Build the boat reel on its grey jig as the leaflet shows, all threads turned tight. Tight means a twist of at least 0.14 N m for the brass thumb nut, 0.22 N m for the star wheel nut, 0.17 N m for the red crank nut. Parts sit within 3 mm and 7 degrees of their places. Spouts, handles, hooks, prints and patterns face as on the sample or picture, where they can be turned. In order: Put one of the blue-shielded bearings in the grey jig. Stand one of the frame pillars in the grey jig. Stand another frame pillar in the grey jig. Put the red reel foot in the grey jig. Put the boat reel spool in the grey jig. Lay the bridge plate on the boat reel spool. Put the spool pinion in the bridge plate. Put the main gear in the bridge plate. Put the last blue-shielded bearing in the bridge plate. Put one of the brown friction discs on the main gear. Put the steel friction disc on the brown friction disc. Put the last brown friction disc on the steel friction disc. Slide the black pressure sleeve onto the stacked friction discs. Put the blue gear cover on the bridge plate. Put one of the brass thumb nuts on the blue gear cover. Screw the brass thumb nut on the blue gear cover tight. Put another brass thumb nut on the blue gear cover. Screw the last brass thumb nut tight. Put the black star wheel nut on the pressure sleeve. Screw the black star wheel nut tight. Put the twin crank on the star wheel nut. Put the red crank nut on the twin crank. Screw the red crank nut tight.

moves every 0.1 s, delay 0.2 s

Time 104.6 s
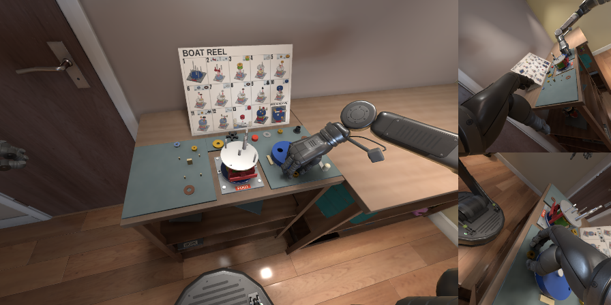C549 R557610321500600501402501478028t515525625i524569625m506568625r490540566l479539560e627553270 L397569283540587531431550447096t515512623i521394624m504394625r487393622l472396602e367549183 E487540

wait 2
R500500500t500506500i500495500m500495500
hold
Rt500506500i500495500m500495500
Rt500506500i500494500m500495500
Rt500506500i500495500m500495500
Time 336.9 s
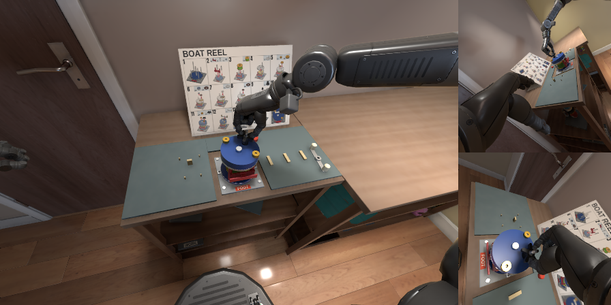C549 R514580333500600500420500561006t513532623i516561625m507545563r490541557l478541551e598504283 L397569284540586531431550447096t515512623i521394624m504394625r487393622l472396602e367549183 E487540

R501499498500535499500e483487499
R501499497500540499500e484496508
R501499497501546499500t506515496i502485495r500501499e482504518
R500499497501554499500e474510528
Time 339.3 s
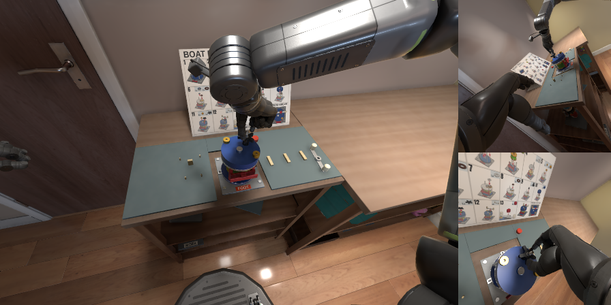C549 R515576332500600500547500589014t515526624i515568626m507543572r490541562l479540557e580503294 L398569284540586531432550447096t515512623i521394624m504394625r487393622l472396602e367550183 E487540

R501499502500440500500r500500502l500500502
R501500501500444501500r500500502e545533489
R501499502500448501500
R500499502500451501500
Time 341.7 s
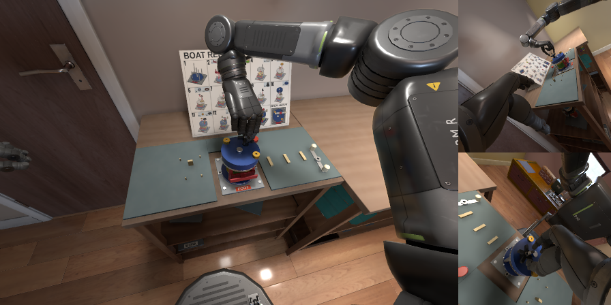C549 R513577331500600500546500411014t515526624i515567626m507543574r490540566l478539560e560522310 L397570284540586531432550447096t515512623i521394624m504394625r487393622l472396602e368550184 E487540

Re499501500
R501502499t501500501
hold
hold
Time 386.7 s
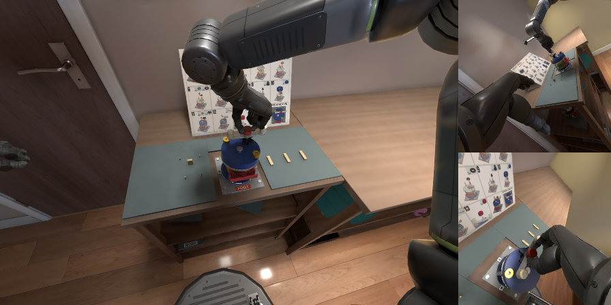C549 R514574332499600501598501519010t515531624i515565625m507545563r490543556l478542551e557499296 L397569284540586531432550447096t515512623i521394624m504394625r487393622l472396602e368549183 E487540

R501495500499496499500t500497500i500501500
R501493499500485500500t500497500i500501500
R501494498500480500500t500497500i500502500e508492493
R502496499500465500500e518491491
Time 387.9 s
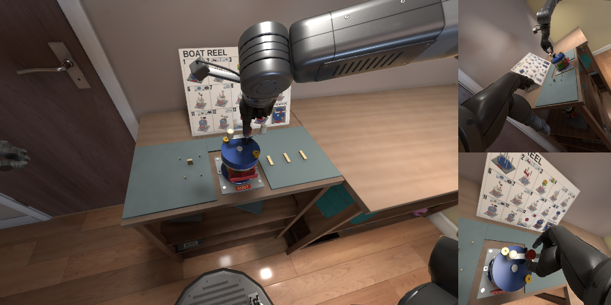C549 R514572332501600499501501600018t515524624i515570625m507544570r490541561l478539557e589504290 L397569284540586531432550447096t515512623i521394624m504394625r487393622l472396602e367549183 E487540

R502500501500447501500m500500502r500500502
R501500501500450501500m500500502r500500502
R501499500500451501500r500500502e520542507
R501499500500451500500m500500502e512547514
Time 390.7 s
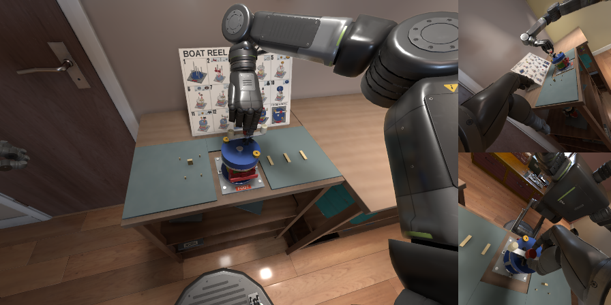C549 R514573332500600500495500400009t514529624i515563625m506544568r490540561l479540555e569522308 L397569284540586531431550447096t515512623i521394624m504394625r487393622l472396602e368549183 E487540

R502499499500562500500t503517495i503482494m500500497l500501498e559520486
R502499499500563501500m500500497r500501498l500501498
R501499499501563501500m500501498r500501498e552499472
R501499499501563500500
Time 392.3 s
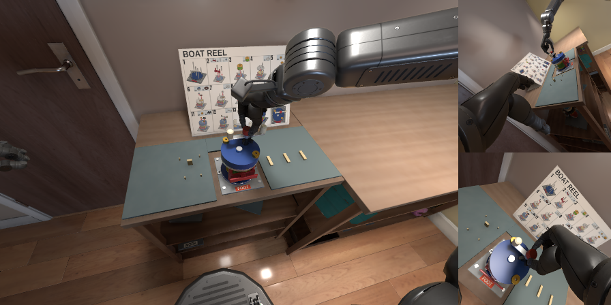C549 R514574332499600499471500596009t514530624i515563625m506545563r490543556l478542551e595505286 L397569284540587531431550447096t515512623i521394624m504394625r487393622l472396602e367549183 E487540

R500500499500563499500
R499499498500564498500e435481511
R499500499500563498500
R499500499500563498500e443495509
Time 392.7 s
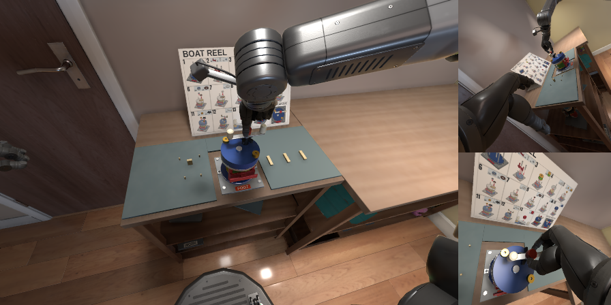C549 R514573332499600499550501587009t514530624i515563625m506545563r490543556l478542551e575500293 L397569284540587531431550447096t515512623i521394624m504394625r487393622l472396602e367549183 E487540

R500500499500562499500t505515495i503484495e449499507
R500499499500555499500t502507498i501493498
R500499499500543499500t499500500i499500500e471504505
R500498500t500499500i500501500
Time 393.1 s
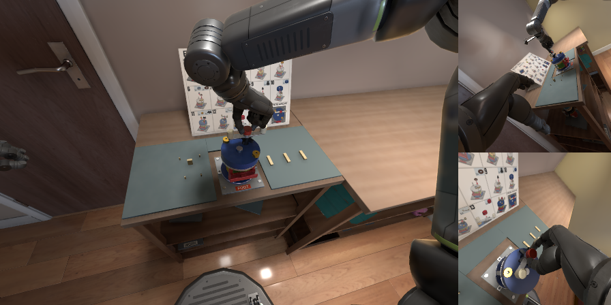C549 R514574332500600500597500524009t515530624i516564625m506545563r490543556l478542551e557499296 L397569284540586531431550447096t515512623i521394624m504394625r487393622l472396602e367549183 E487540

R500497499499503500500t500498500i500501500
R501495498499489500500t500497500i500501500
R501494498500484500500t500496500i500502499
R501495499500471500500t501496500i500503499m500499505r500499504l501498503
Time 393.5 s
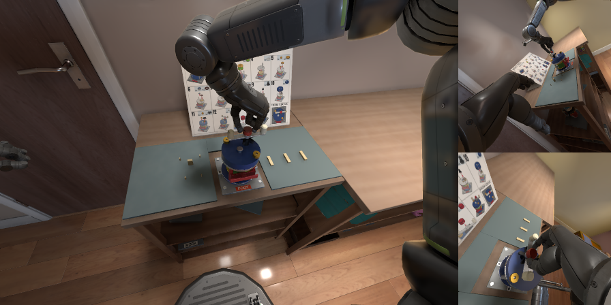C549 R514573332500600500599500511013t514528624i515567626m506545563r490543556l478542551e554499296 L398569284540586531431550447096t515512623i521394624m504394625r487393622l472396602e368549183 E487540

R501498500500454501500i500503500m500499506r500499503l500499503e528492491
R502499500500442501500m500500506r500498506l501498505
R502499499500438501500m500500506r500499504l500499503
R502499499501437500500m500500502e561519499
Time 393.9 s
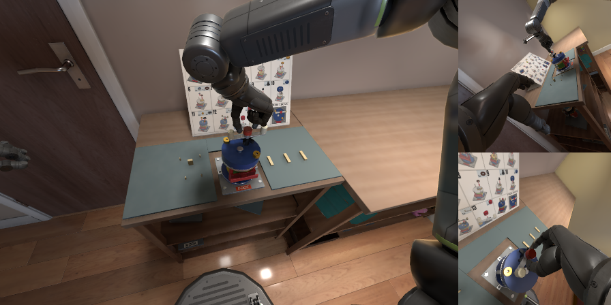C549 R514572332500600499580501560018t515524624i515571625m506544568r490541560l478540554e564497293 L398569284540586531432550447096t515512623i521394624m504394625r487393622l472396602e368549183 E487540

R501499499501438500500m500500502r500500502l500500502
R501500500500438500500m500500502r500500502
R501499500500438500500r500500502l501500502e560533490
R502499500500441501500m500500502r500500502
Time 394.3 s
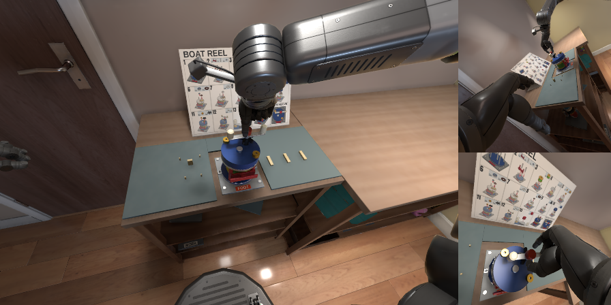C549 R513572332501600499499501600018t515524624i515571626m507544572r490541564l478539558e587506292 L397569284540586531431550447096t515512623i521394624m504394625r487393622l472396602e367549183 E487540

R501499499500446501500r500500502l501500501e540532491
R501499500500449501500l500500501
R501499500500451501500
R501499501500451501500e513535507
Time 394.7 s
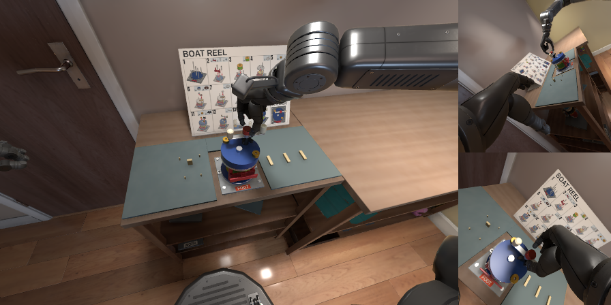C549 R513572332500600500433500574018t515524624i515571626m507544574r490541566l479539559e604518289 L397569284540586531432550447096t515512623i521394624m504394625r487393622l472396602e367549183 E487540

R501500500500450500500e505541515
R502500500500448500500
R502500500500445500500
R501499500500441500500
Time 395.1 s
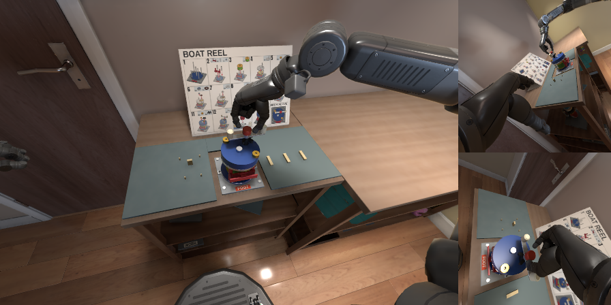C549 R514572332501600500402501517018t515524624i515571626m507544574r490541566l478539559e606532293 L397569284540586531431550447096t515512623i521394624m504394625r487393622l472396602e367549183 E487540

R500500500500438501500
R500501500500437501500e455508530
R500502500500437500500
R500501499501437500500
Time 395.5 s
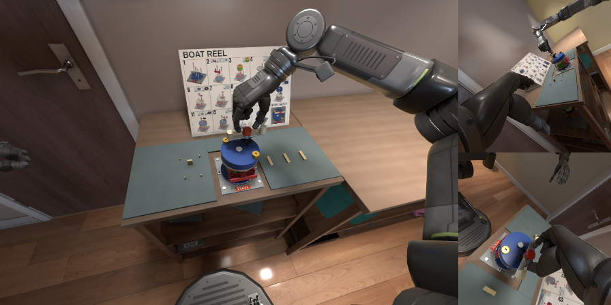C549 R514573332500600500420500440018t515524624i515571626m507544574r490541566l478539559e594538303 L397569284540587531431550447096t515512623i521394624m504394625r487393622l472396602e367549183 E487540

R501501499501439500500e448501520
R501501499501445500500e454495514
R501501499501452499500e462477505
R501501499501457499500t500504501i500494500e466461498
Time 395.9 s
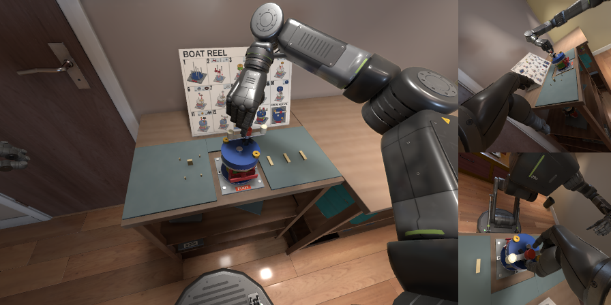C549 R514573332499600500477499403018t515524624i515571626m507544574r490541566l478539559e576538311 L397569284540587531432550447096t515512623i521394624m504394625r487393622l472396602e367549183 E487540

R502500499501462499500t500509501i500489500e469452492 Le500500500
R502500499500472499500t500504500i500495499e476465492
R502500500500485500500t500500499i500498500
Rt500507498i501493498
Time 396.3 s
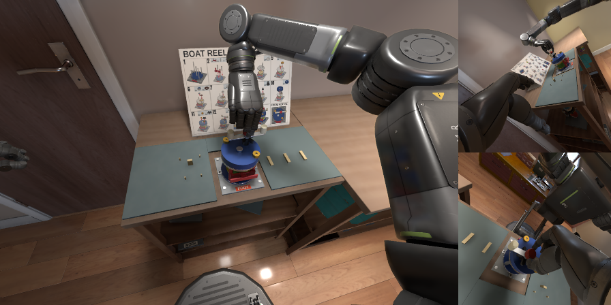C549 R514574332500600500527500404011t515528625i515564626m507544574r490541566l478539559e564524310 L397569284540586531432550447096t515512623i521394624m504394625r487393622l472396602e368549183 E487540

Rt501514496i502486496m500500497r500500497l501500498
Rt501511498i502488497
R501499500501503500500t502513497i502486496m500500497r500500497l501500497
R501499500501513500500t503514496i503484495m500500497r500500497e506498498
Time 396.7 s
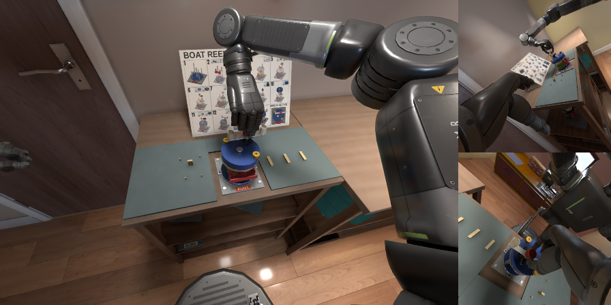C549 R514574332500600499531500405009t514530624i515564625m507544572r490541564l479539558e563524310 L397570284540587531431550447096t515512623i521394624m504394625r487393622l472396602e367549183 E487540

R502500500500526500500t503516495i503482494m500500497l501500498
R502500500500542500500t503517494i503480493m500500497r500500497l500500498e525498495
R502499500500555500500m500500497l500500498
R502499499500562500500t503517495m500500497r500501497l500500498e552508489
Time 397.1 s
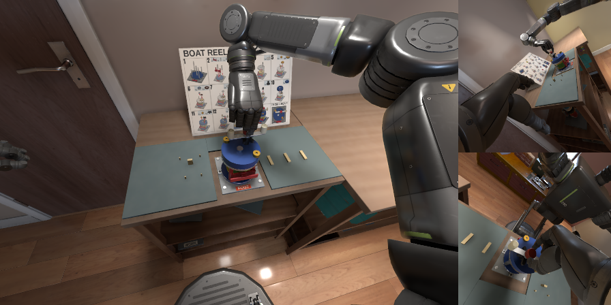C549 R514573332500600500502500400008t514530624i515563625m507544568r490540561l479540555e568523309 L398569284540586531432550447096t515512623i521394624m504394625r487393622l472396602e368549183 E487540

R502500499500563500500m500500497l500501498e560519486
R502499499500564500500
R502499499500564501500t504518495i503482494m500501498r500501498l500501498
R502499498500564501500
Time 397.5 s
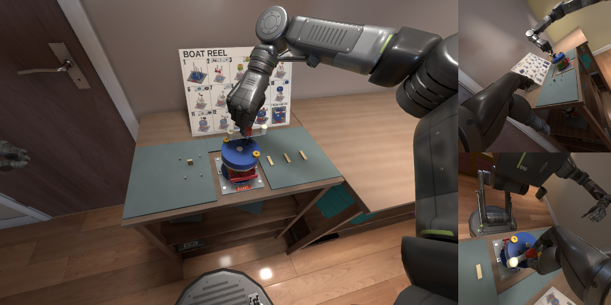C549 R514574332501600500428501430009t513530624i515563625m507544565r490541558l478540553e588527304 L397569284540586531431550447096t515512623i521394624m504394625r487393622l472396602e367549183 E487540

R502500498500563501500e539485467
R501499498500558501500t505518495m500500499r499501499l500501499
R500499497500553501500
R500500497500549501500e506468475
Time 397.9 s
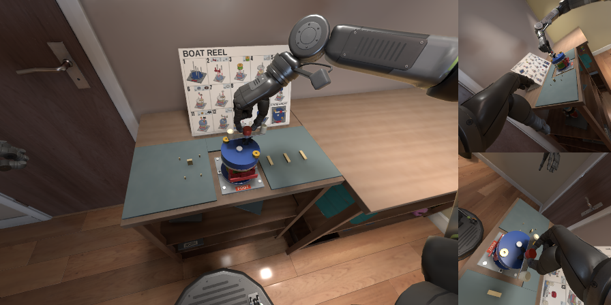C549 R514574332501600500400501504009t513530624i515563625m507545563r490542556l478541551e603522292 L397569284540586531431550447096t515512623i521394624m504394625r487393622l472396602e367549183 E487540

R500500497500544501500
R500500497500542500500
R500500497500542500500t506519494e485472490
R499500497500543500500e485484500
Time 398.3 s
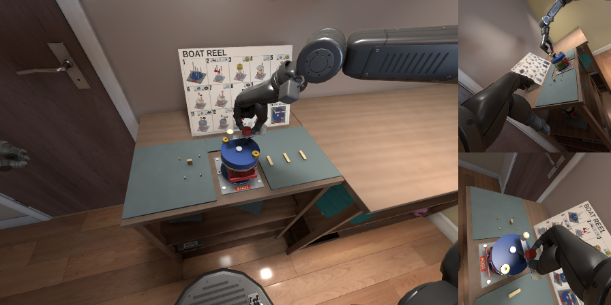C549 R514574332500600500420500560009t513530624i515563625m507545563r489543556l478542551e602510284 L397569284540587531431550447096t515512623i521394624m504394625r487393622l472396602e367549183 E487540

R499500498500543500500e485496510
R499500498500547500500e478500518
R499500498500554500500e467501525
R498500498501560500500
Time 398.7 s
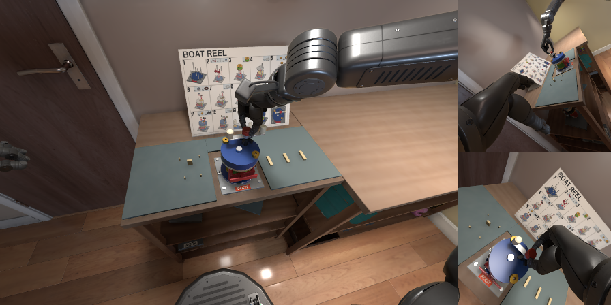C549 R514574332500600499466501594009t514530624i515563625m507545563r489543556l478542551e596506286 L397569284540587531431550447096t515512623i521394624m504394625r487393622l472396602e367549183 E487540

R498500498501563500500
R498500499500563499500
R498500499500564500500e437488512
R498500500500563500500
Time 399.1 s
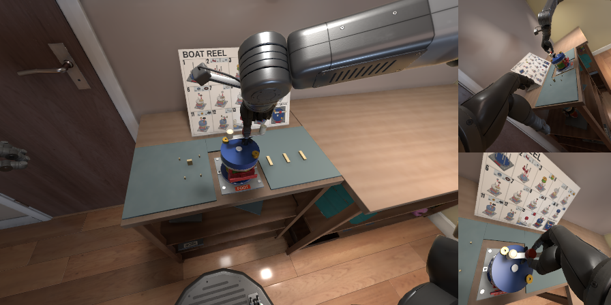C549 R514574332500600500553500585009t514530624i515563625m507545563r489543556l478542551e577502294 L397569284540587531431550447096t515512623i521394624m504394625r487393622l472396602e367549184 E487540

R498500500500563500500e446496506
R499500500500559500500t504510497i502490497
R499499500500548500500t500501500i500499500
R499499501500530500500t500499500i500501500
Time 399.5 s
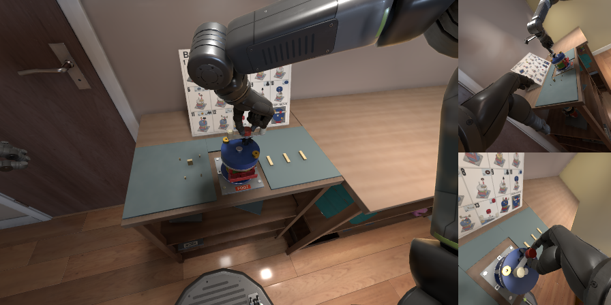C549 R514574332500600500598500521009t514530624i515564626m507545563r489543556l478542551e558500296 L397569284540586531432550447096t515512623i521394624m504394625r487393622l472396602e367549184 E487540

R500498501500509500500t500498500
R501496500500493500500t501498500i500500499
R501494498500485500500t500497500i500501499e505493494
R501495498500475500500t500495500i500504499m500499504r500498502l500499501e511492493
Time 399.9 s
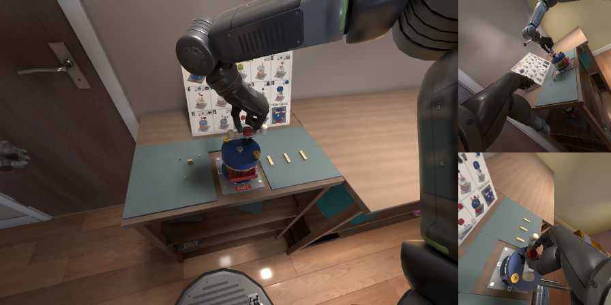C549 R514573332500600500600500509013t514528624i515567626m507545563r489543556l478542551e555501297 L397569284540587531431550447096t515512623i521394624m504394625r487393622l472396602e368549183 E487540

R501497499500460500500t501496500i500505500m500498507r500498506l501498505e522491491
R501499500500446501500i500503500m499498507r500500505l501499504
R502499500500438501500m499500506r500500503l501498504
R502499499500437501500i500499500m500501505r500500502l501498503e555506491
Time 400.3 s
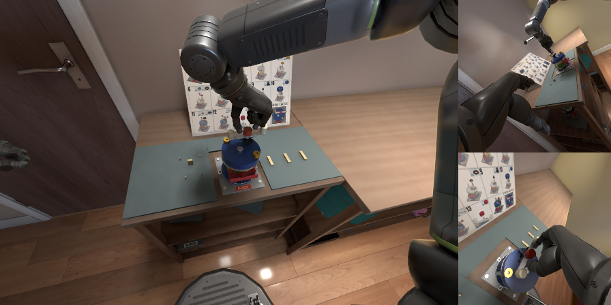C549 R514572332500600500584500554018t514524624i515571625m507543569r490541561l478540555e563498294 L398569284540586531432550447096t515512623i521394624m504394625r487393622l472396602e368549183 E487540

R501498499501437500500m500500502r500500502
R500499499501438500500m500500502r500500502
R501499499500437500500r500500502l500500501e561530490
R502500500500439500500m500501501r500500502
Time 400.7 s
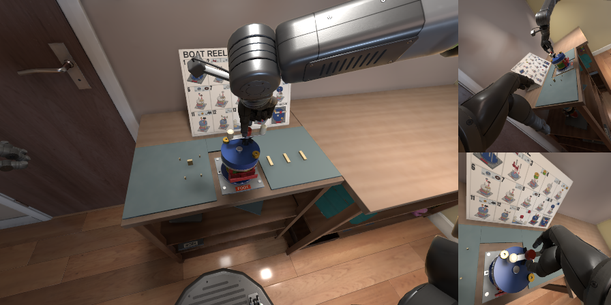C549 R514572332500600500516500599018t515524624i515571625m506543573r490541563l479538557e585503291 L397569284540586531431550447096t515512623i521394624m504394625r487393622l472396602e367549184 E487540

R502499500500444501500r500500502l500501501
R501500500500448501500e534533495
R501499500500451501500r500499501l500501501
R501499500500452500500e516537507
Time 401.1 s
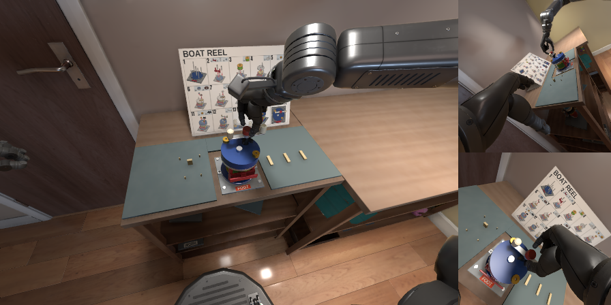C549 R513572332500600500437500577019t515524624i515571625m506544574r490541565l478539559e603516288 L397569284540586531431550447096t515512623i521394624m504394625r487393622l472396602e367549183 E487540

R501499500500451500500e509548516
R502500501500448500500e499550523
R502501501499446500500
R501500500500442500500
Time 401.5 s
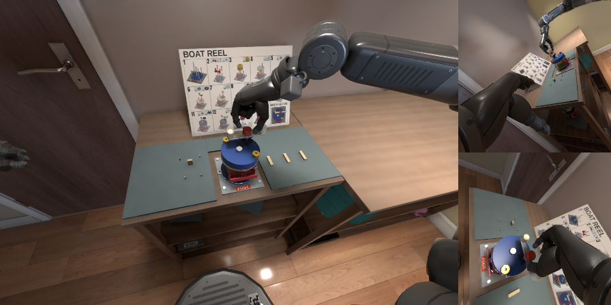C549 R514572332501600500405501531019t515524624i515571625m506544574r490540566l478539559e607532293 L397569284540586531432550447096t515512623i521394624m504394625r487393622l472396602e367549183 E487540

R500499499500439501500e465511528
R500500499500437501500
R500501500500436501500
R501502500501437500500e447502526
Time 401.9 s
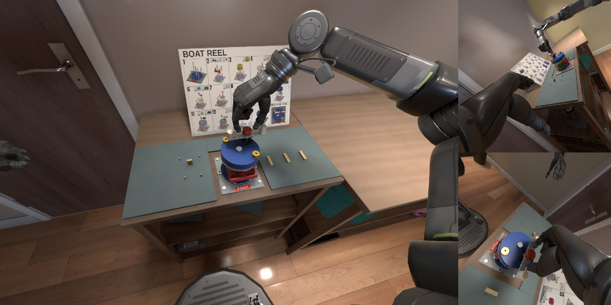C549 R514572332500600500411500455019t515524624i515571625m506544574r490540566l478539559e595539303 L397569284540587531431550447096t515512623i521394624m504394625r487393622l472396602e367549183 E487540

R501502500501438500500
R501501499501443499500e452495515
R500501498501450499500e458483509
R501500499501455499500t500503500i500497500e465463500
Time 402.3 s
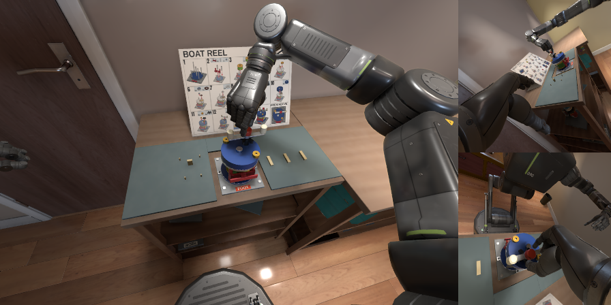C549 R514573332499600500479499402019t515524624i515571625m506544574r490540566l478539559e577540311 L397569284540587531431550447096t515512623i521394624m504394625r487393622l472396602e367549183 E487540

R502500499501460499500t500509500i500491500e469453494
R502501500500468499500t500502500i500498500e473459491 Le500499500
R502500500500482500500t501508498i501492498m500500499r500501498l501500499
Rt501512497i502489497m500500497r500500497l501500497
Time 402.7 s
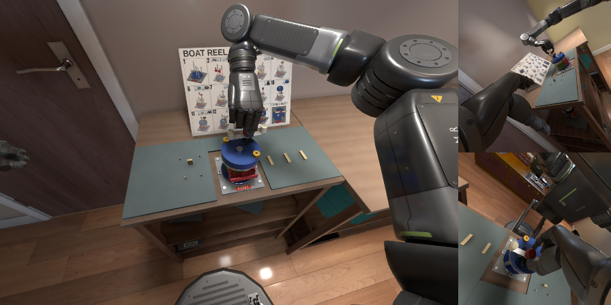C549 R514574332500600500528500404012t515528624i515566625m506544574r490540566l478539559e565525310 L397569284540586531431550447096t515512623i521394624m504394625r487393622l472396602e368549183 E487540

Rt501508498i501492498
Rt501508498i501492498m500500497r500500497l501500497
Rt502509498i502490498m500500497r500500497
R501499499501508500500t502512497i502488497m500500497l501501498
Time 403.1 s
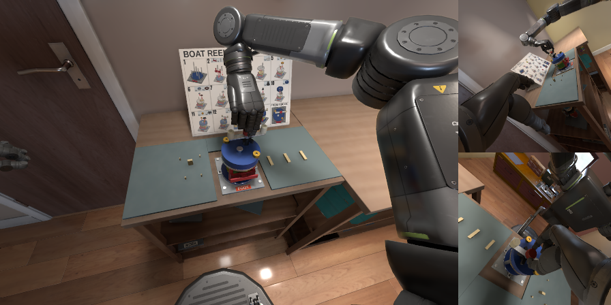C549 R514574332500600500530500405009t514530624i515565625m507544570r490540562l479539556e564524310 L397569284540586531431550447096t515512623i521394624m504394625r487393622l472396602e368549183 E487540

R501499499501521500500t502514496i502486496m500500497r500500497l500500498e511499498
R501500500500538500500t502516496i502485495m500500497l500500498e520497496
R502500500500551500500t503516495i502484494m500500497r500501497l500500498
R502499499500560500500t504517495i502483495m500500497l500501498
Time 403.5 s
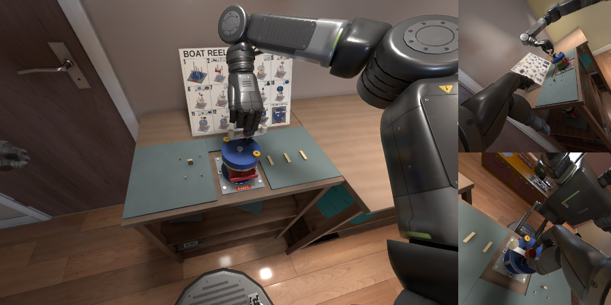C549 R514574332500600500506500400009t513530624i516564625m507544567r490540559l479540553e567523309 L398569284540586531432550447096t515512623i521394624m504394625r487393622l472396602e368549183 E487540

R502500499500563501500m500500497e556512487
R502499499500563501500
R502499499500563501500t505518495m500501499r500501499l500501499
R501499498500564500500e549492469
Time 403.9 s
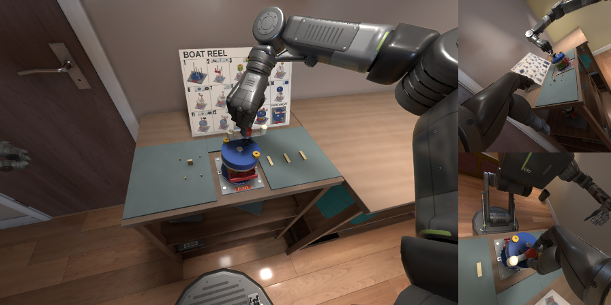C549 R514574332501600500426501433008t513530624i515564625m507544563r490541557l478541552e586525304 L397569283540586531432550447096t515512623i521394624m504394625r487393622l472396602e367549183 E487540

R501500498500563501500e540483466
R501500498500560501500r499501499
R500500497500556501500
R500500497500551501500e504462471
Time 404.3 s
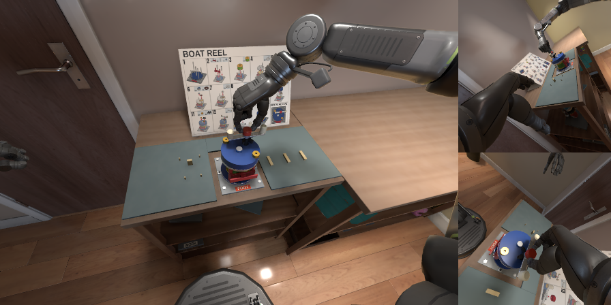C549 R514574332501600500400501499009t513530624i515564625m507545563r490542556l478541551e601520292 L397569284540586531431550447096t515512623i521394624m504394625r487393622l472396602e367549183 E487540

R500500497501545501500
R499500497501541500500
R499500497500539500500
R499500498500538500500e468459482
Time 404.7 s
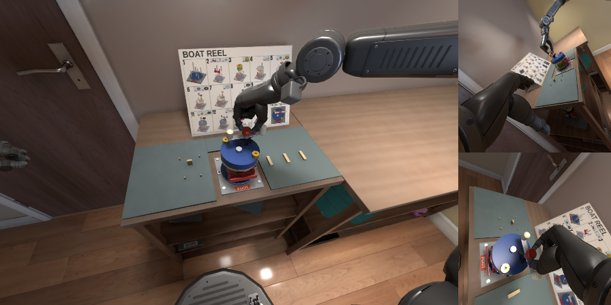C549 R514574332500600500418500557009t513530624i515563625m507545563r489542556l478541551e600505282 L397569284540587531431550447096t515512623i521394624m504394625r487393622l472396602e367549183 E487540

R499500498500538500500t508518494i503484494r500501500e472473491
R499500498500538500500e477486501
R499500498500544500500e477495511
R499500499500553500500e471503522
